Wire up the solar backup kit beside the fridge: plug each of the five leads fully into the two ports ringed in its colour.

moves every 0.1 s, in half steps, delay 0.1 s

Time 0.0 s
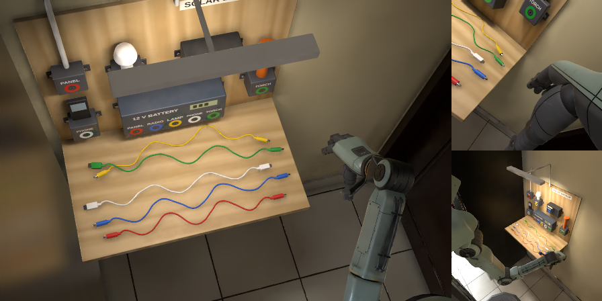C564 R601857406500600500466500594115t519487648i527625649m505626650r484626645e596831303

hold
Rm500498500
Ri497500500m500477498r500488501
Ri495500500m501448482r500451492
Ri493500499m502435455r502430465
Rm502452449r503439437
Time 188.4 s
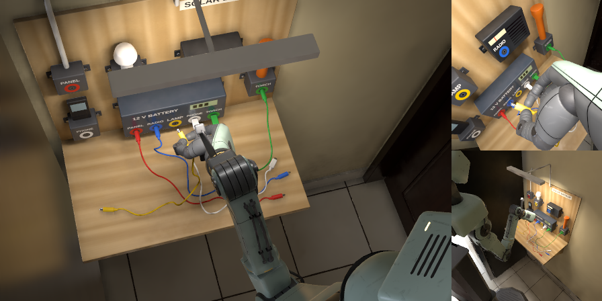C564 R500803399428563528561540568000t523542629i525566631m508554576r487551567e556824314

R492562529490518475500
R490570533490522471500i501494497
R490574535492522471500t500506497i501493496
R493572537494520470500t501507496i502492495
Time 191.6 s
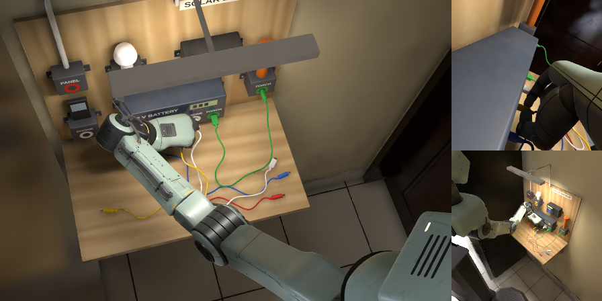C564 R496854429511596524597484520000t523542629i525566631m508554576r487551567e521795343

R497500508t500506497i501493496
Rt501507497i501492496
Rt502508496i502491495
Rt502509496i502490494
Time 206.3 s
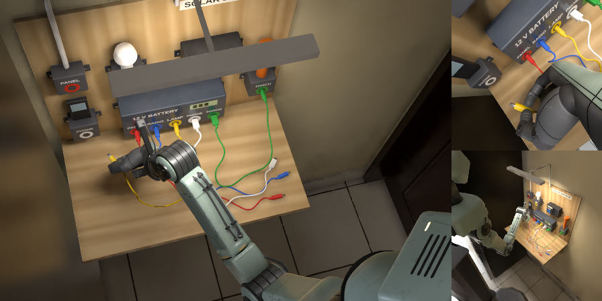C564 R460833399413548493537576554000t522542628i525566630m508554575r487552567e549820322

R529438518464524527500t501508497i501493496
R533432518464522527500t501509496i501492495
R537430515462520525500t501509496i501491495
R539430519462518523500
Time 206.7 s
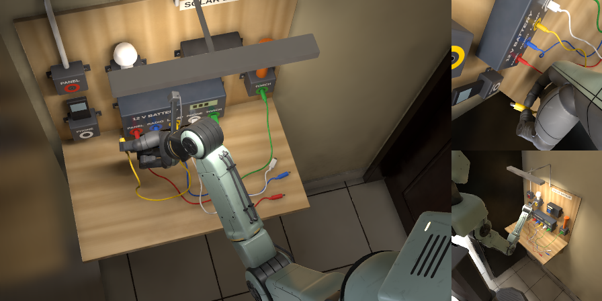C564 R465820402405530499529592527000t522542628i525566631m508554575r487552567e550818326

R536436526465516521500t501510496i502490495
R523452534477510514500
R509474537486504507500
R500490524
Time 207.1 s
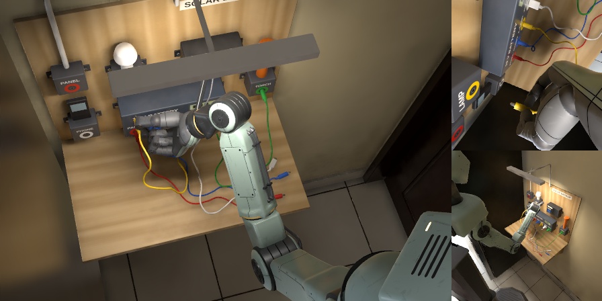C564 R473805409401516506516599500000t522542629i525566631m508554575r487552567e552814338

R499498508498500502500t502509496i502491495
Rt501508496i501492495
Rt501504498i501495497
hold
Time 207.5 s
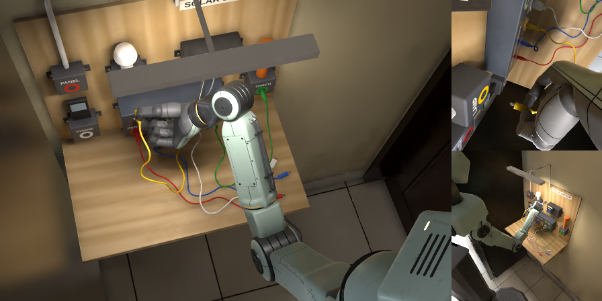C564 R473805411401515506515599497000t522542629i525566631m508554575r487552567e552813339

hold
hold
R495500512502500500500
R492498527504500500500
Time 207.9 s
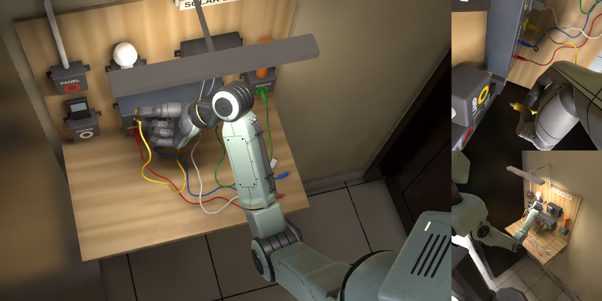C564 R473805411401515506515599498000t522542629i525566631m508554575r487552567e552813338

R490498535504498500500
R491500537
R490500533502500500500
R494500525
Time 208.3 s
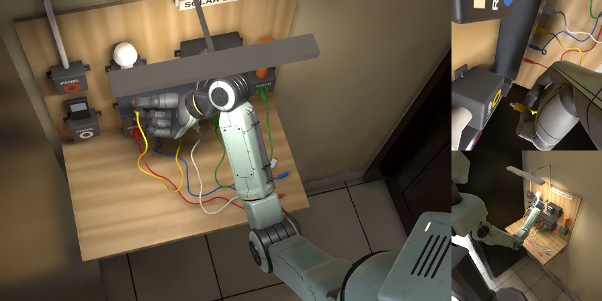C564 R470804419401515505515599500000t522542629i525566631m508554575r487552567e550809344

R495498516
R497498512
R497500510
R497500510
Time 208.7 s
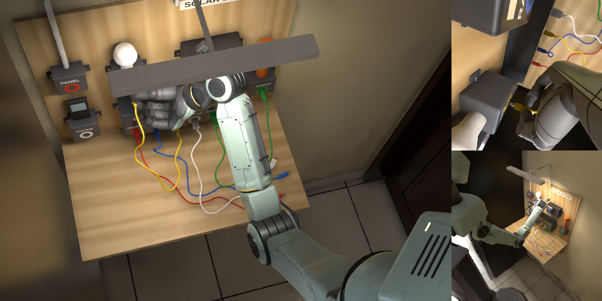C564 R469804423401515505515599501000t522542629i525566631m508554575r487552567e550808346

R497500508
R499498508
Rt501506498i501494497
R498500504t501507497i501493496
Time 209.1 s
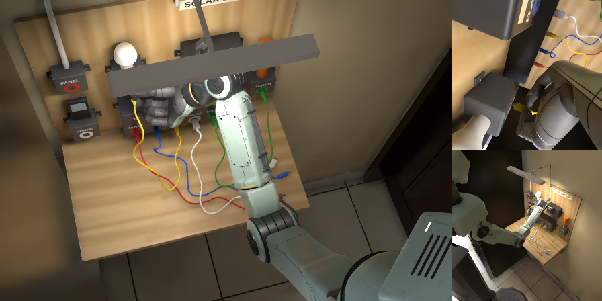C564 R469804424401515505515599501000t522542629i525566631m508554575r487552567e549807347

Rt501508497i501492496
Rt502509496i502491494
Rt502510496i502490494
Rt502510495i502489493
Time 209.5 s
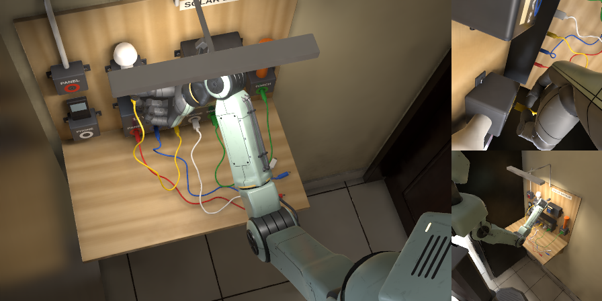C564 R469804424401515505515599501000t522542629i526566631m508554575r487552567e549807347

Ri501489494
hold
hold
R498502506t503513494i503487492m500500501
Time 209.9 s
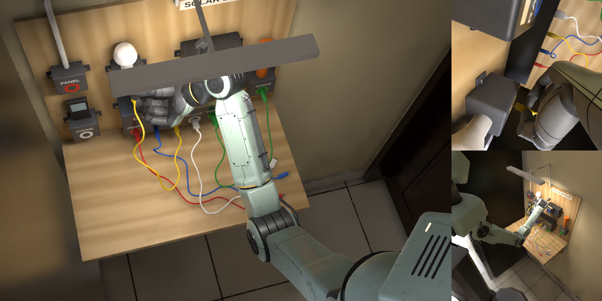C564 R469804425401515505515599501000t522542629i525566631m508554575r487552567e549807347

R499502508t504522488i505479486m500500502r500499501
R499500510t505527483i506475480m500500501
R497502512i506474480
R497502514t505528482i506473479m500500499r500500499
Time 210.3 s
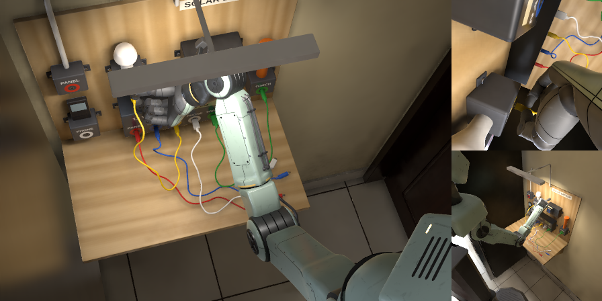C564 R469804425401515505515599501000t522543629i525566631m508554577r487551568e549806348

R497502512t506528483
R497502512
R495502514
R495502516
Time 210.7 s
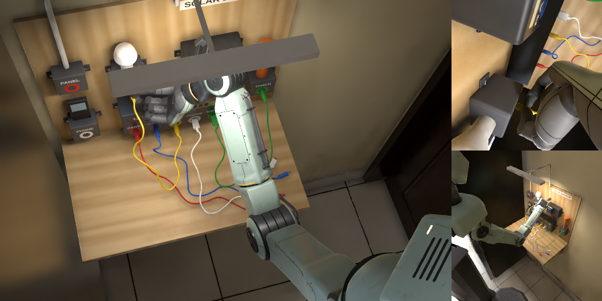C564 R468804426401515505515599501000t521543629i525566632m508554576r487551567e549806349

hold
R495502514
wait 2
R497500508
R498500502t504521487i505478485
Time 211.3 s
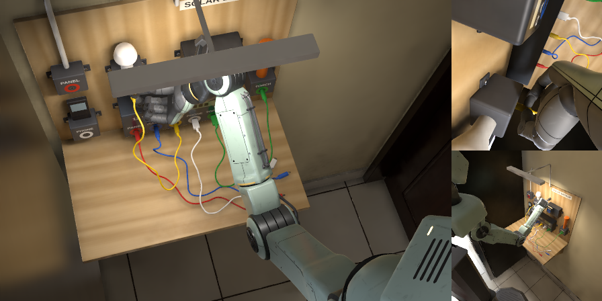C564 R468804426401515505515599501000t521543629i525566632m508554576r487551567e549806349

R498500502t501508497i501492496
Rt500499500i501500500
Ri500501500
Rt500499500
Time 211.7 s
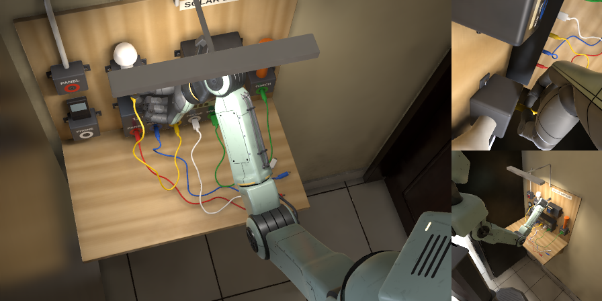C564 R469804426401515506515599501000t521543629i525567632m508554576r487551567e549806348

Rt500499500i499501500
R498500500t500496500i499503500
Rt501494500i500507499m500499504r500499504
Rm500500507r500497507
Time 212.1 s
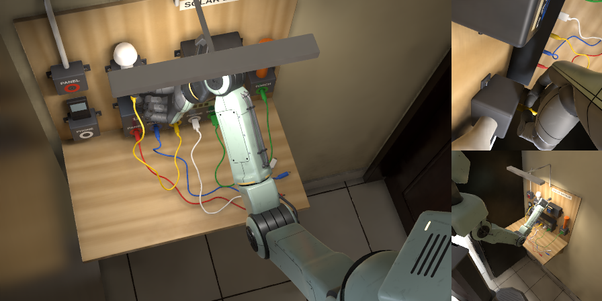C564 R468804427401515506515599501002t521540629i524569632m508554576r487551567e549806349

Rt501499500i500503499m500500507r500498509
R500500498t501502500m500500507r500499507
R502500494t501503500i500499500m500499506r500500505
R503500490t500499500i499502500m500499505r500500503
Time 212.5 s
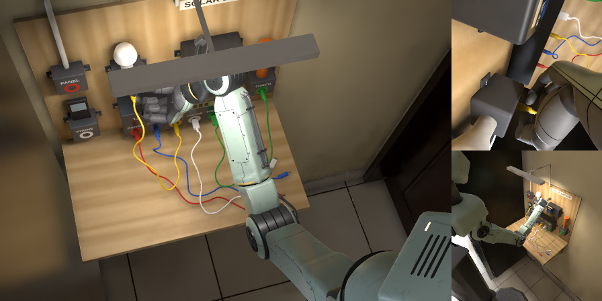C564 R468804426401515505515599501006t522538629i524574631m508553585r487549577e549806348

R507498485t500497500i499503500m500500503
R513498481r500500501
R521498480
R527498482m500500501
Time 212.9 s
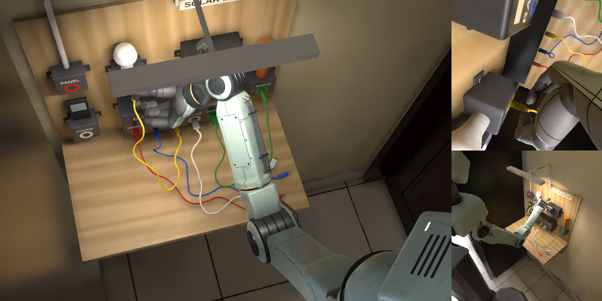C564 R470804422401515506515599501010t522536629i523576631m508553589r487549579e551808345

R529498478
R526496476
R515498485
R504500494
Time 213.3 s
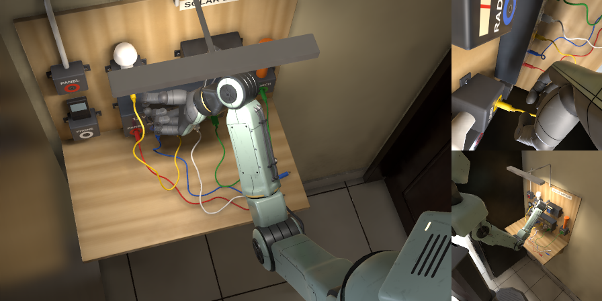C564 R476803418401515506515599501010t522536629i523577631m508553590r487549579e553811343

hold
hold
R532500500508496497500t500499500i500501499
R564500497518490495500t500497500i500503499
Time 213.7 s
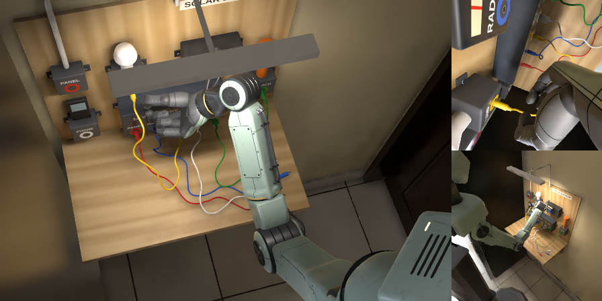C564 R476803417401515505515599501010t522536629i523577631m508553590r487549579e553811342

R568508495529480492500
R556516494537474487500
R544522495541472485500
R534526496541472485500
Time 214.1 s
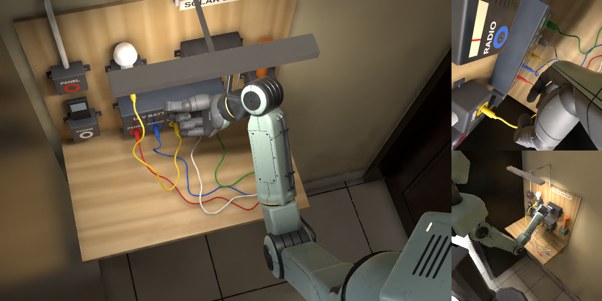C564 R491806416403523494520594528014t522533629i523580630m508553590r487549579e560815338

R530526496539472483500
R532526494539470483500
R534526494539470483500
R534528494539470483500
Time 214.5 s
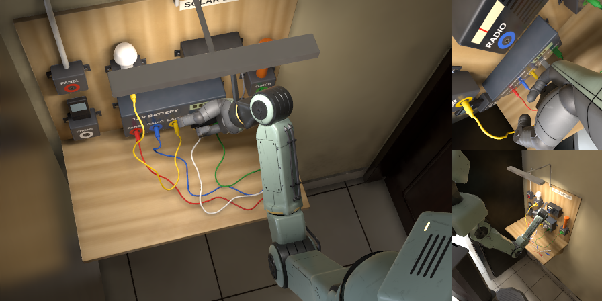C564 R499813414410539482521577560014t522533629i523580630m508553590r487549579e563818333

R534528494539470483500
R534528494539470481500
R536524493539468481500
R538524493537468481500
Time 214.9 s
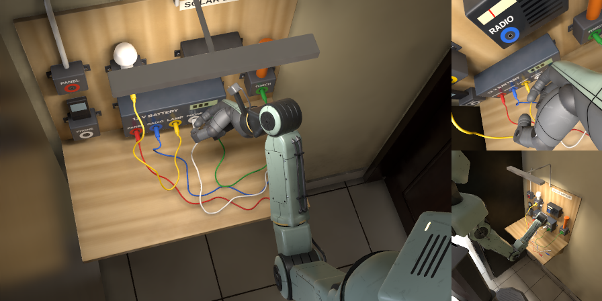C564 R506819413420555476515556581014t522533629i523580630m508553590r487549579e565820329

R538524493537470483500
R540524493537470483500
R540524493539470481500
R538524493539470481500
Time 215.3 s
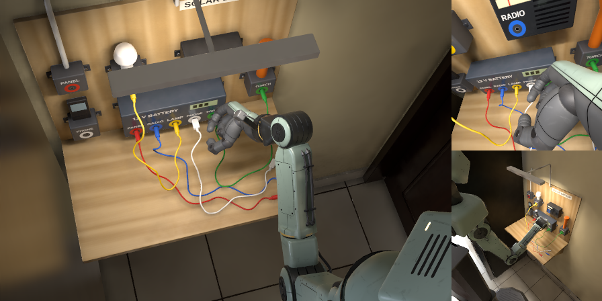C564 R515825411435572477499529596014t522533629i523580630m508553590r487549579e568823322

R537524491537470481500
R537524491535470479500
R536526493535472479500
R533526492535470479500
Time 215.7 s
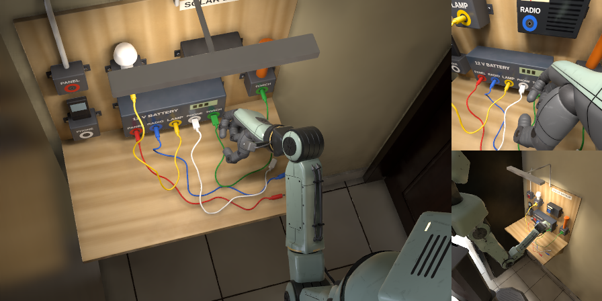C564 R526832410453588488475500597014t522533629i523580630m508553590r487549579e571825312

R533526490535470479500
R533526490532472478500
R533526492530472478500
R533524492530472478500
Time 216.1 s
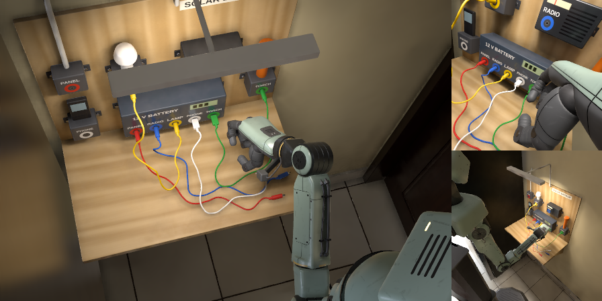C564 R534838409470595504453482586014t522533629i523580630m508553590r487549579e573827304

R533526492530472478500
R533526490530472476500
R533524490530474476500
R533522490530474476500
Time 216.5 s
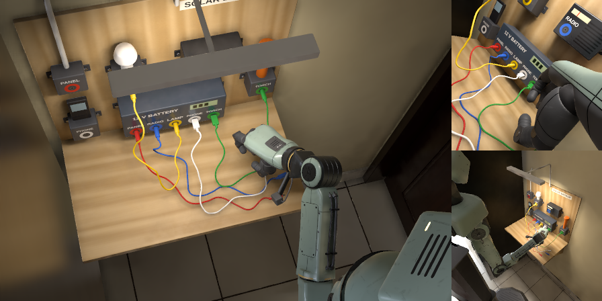C564 R541843407483597519434474571014t522533629i523580630m508553590r487549579e573828299

R533520490528474476500
R531520490528474476500
R531520492528476476500
R531520492528476476500
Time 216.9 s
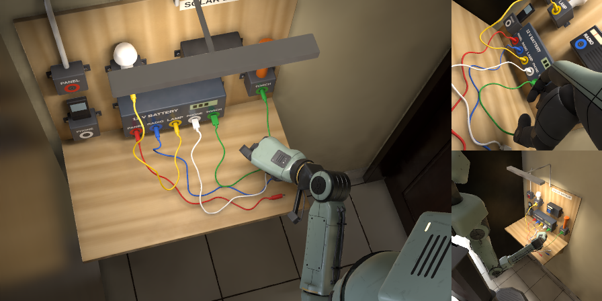C564 R550848406495591541415474547014t522533629i523580630m508553590r487549579e573828290

R531518492528476474500
R531518492528478474500
R530522494526480476500
R526526496526482476500
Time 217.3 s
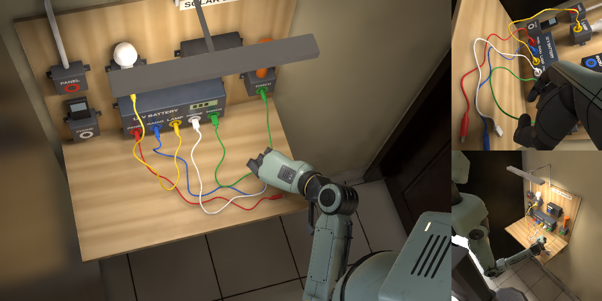C564 R557851405502581558406482528014t522533629i523580630m508553590r487549579e572828285

R522534500526484476500
R520542505522488476500
R513548509515496483500
R503546510509500491500
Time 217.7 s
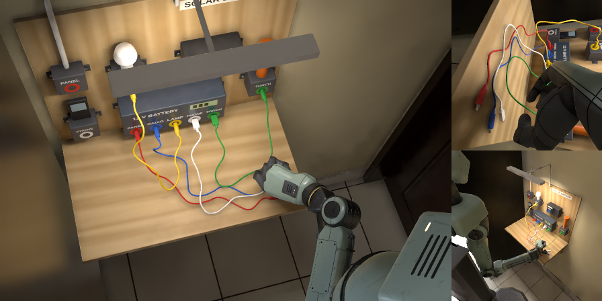C564 R562858406508568573401496514014t522533629i523580630m508553590r487549579e571827280

R500528506504502496500
R500508502
R500500500500500500500
hold
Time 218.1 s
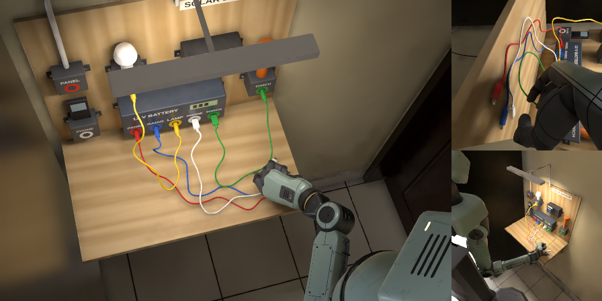C564 R563864407511564576401500515014t522533629i523580630m508553590r487549579e571827279

hold
R500510506500498496500
R499520512497494492500
R497522516
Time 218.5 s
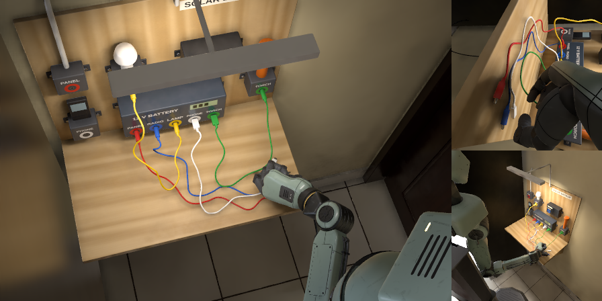C564 R563866408511564576401502513014t522533629i523580630m508553590r487549579e571827279

R495522518
R492514525
R490508531
R490506533
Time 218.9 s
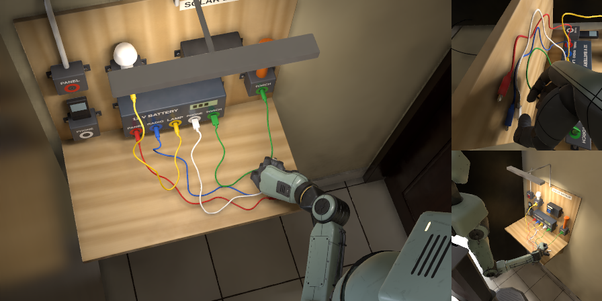C564 R562870413511565576401503512014t522533629i523580630m508553590r487549579e572828284

R490502533
R492502527
R493504521
R497506510
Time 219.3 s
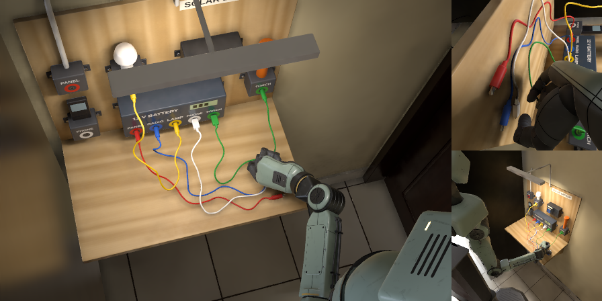C564 R560871420511565575401503512014t522533629i523580630m508553590r487549579e573828291

R498508504
hold
hold
hold
R502506498500490506500i500501500
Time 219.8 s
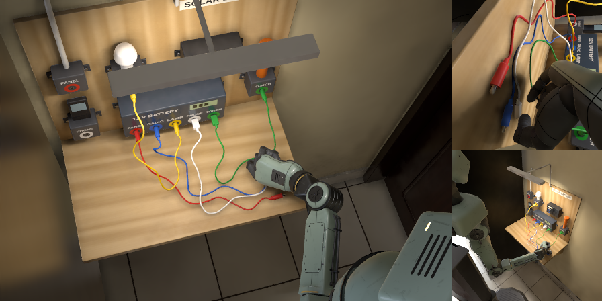C564 R559872421511565576401503512014t522533629i523580630m508553590r487549579e573828292

R502510498503480512500
R504512500503484508500
R502512502
R498512500
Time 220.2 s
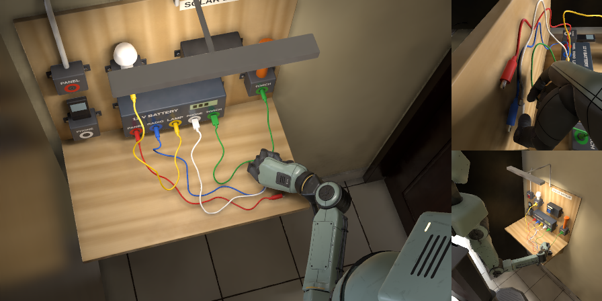C564 R559874421500564577400498502015t522533629i523581630m508553590r487549579e574828295

R498510500
hold
Rt500499500
Rt501501500i500499500
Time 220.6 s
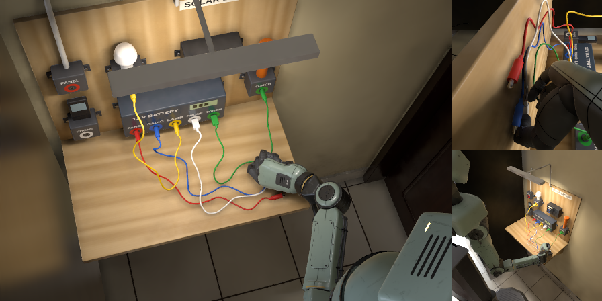C564 R559876421500564577400498502015t522533628i523581630m508553590r487549579e574828296

Rt500505500i500496500
Rt500504500
Ri500496500
Rt501502500i501495500
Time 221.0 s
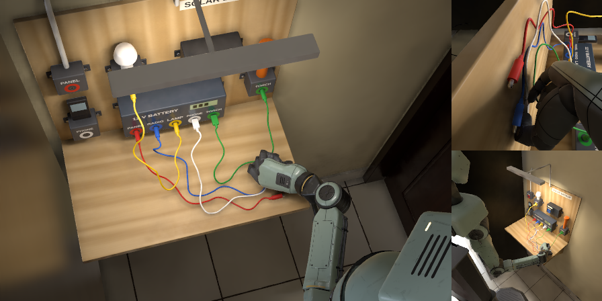C564 R559876421500564577400498502010t522536628i523578630m508553590r487549579e574828296

hold
Rt500502500i500495500
Rt500502500i500495500
Rt500502500
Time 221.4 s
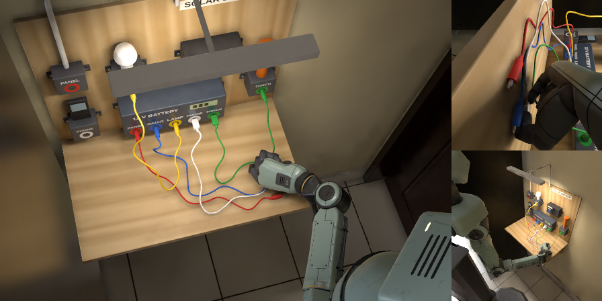C564 R559876421500564577400498502006t522538628i524574630m508553590r487549579e574828296

Rt500502500i500495500
Rt500500499i500498499
Rt501504498i501494498m500500497r500500498
R502504500t501509496i502490495m500499496r500500496
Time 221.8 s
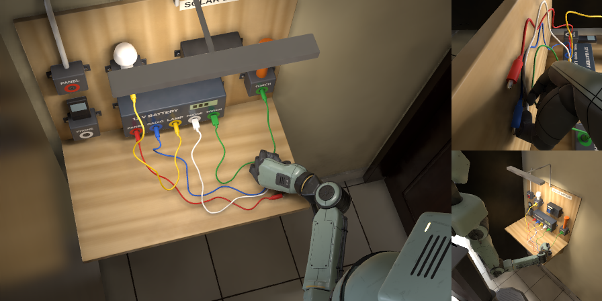C564 R559875421500564577400498502003t522539629i524571631m508553590r487549579e574828296

Rt501510496i502490495
Rt501510496i502491496m500500496r500500496
R500496500m500500496r500500497
R500490498m500500496r500500497
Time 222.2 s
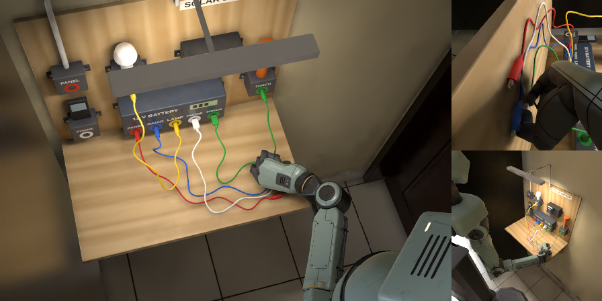C564 R559875421500564577400498502001t522540628i525569630m508552584r487549575e574828296

R501482492t501509496i501492496m500500496r500501497
R503474484t501506498i500494498m500500496r500501497
R504472474t501504498i500495498m500500496r500501497
R508472465t501505498m500500497r500501497
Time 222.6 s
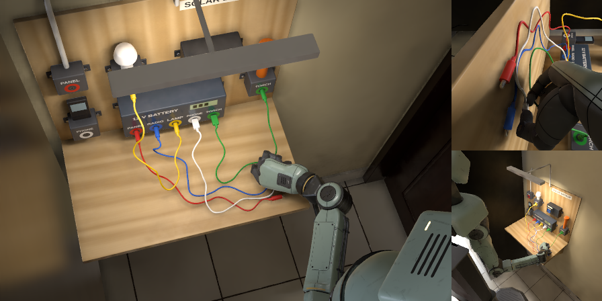C564 R559872419500564577400498502001t522540628i525569630m508552580r487549571e574828294

R507474461t501506498m500501498
R505476464t501507497i501494497m500501498r500501498
R504484478t501508497i501493497m500502499r500501499
Rt501509496i501492496m500501499
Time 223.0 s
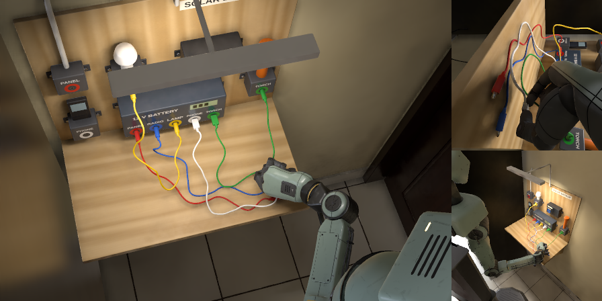C564 R561865410500564577400498502002t522540629i524568630m508553576r487551568e572828285

Rt501508497i501493497
Rt501505498i501495498
hold
hold
